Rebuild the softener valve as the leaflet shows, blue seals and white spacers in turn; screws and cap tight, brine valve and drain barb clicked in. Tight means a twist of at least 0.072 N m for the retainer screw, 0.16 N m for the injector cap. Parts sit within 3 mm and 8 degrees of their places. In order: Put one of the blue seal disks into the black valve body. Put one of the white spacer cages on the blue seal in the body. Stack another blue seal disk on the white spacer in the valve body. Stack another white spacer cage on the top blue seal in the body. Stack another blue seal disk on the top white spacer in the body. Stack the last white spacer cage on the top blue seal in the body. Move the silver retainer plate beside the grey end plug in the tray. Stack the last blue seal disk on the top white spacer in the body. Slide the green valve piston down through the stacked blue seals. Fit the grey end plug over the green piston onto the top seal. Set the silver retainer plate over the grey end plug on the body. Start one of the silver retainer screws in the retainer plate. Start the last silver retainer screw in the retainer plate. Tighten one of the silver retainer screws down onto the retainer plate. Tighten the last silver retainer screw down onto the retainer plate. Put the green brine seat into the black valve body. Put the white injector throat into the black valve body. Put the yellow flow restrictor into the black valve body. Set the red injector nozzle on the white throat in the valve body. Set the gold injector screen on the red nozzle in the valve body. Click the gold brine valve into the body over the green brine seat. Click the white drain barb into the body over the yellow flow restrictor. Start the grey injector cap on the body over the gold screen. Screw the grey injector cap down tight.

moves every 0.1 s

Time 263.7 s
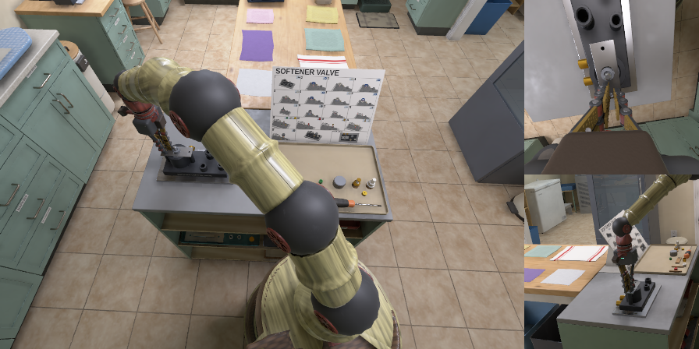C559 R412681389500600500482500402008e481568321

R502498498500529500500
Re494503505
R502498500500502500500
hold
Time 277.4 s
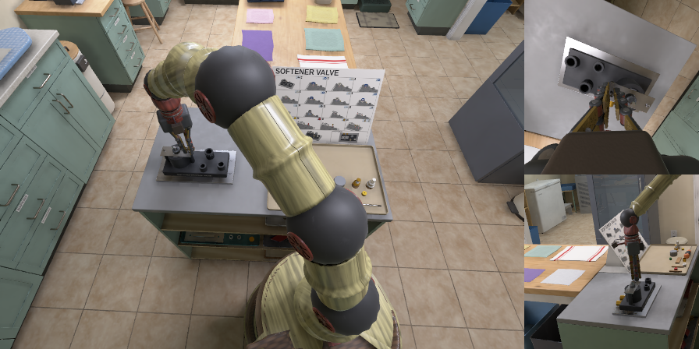C559 R434678386500600500407500464008e494556317

hold
hold
hold
R501499499
R501500499
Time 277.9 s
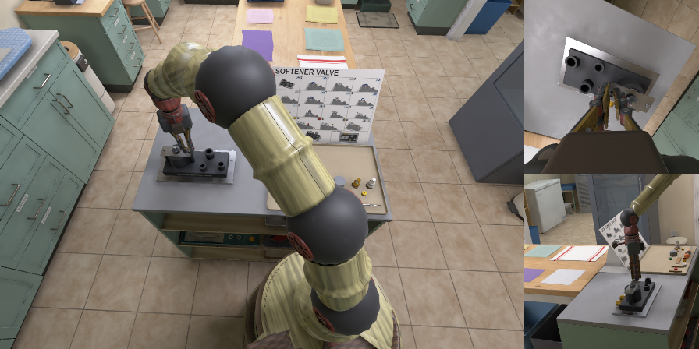C559 R434678386500600500407500464008e494556317

R501501499
hold
R501500500
hold
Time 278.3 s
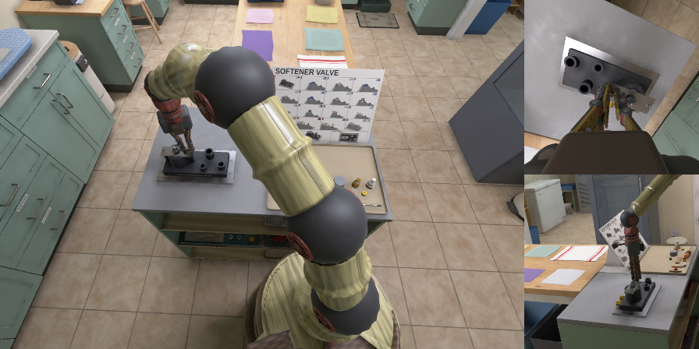C559 R434679386500600500407500464008e493557318

hold
R502499500
R502500499
hold
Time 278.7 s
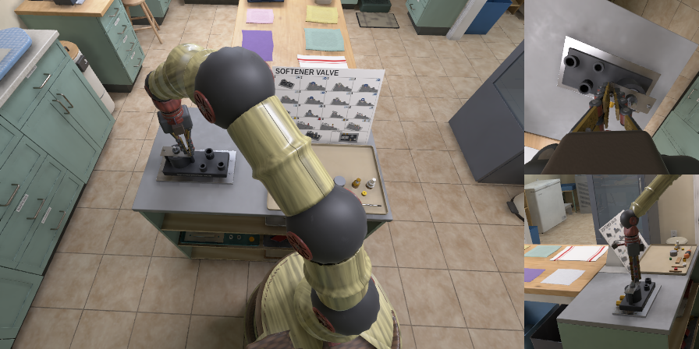C559 R434680386500600500407500464008e493557318

R501500499
hold
hold
hold
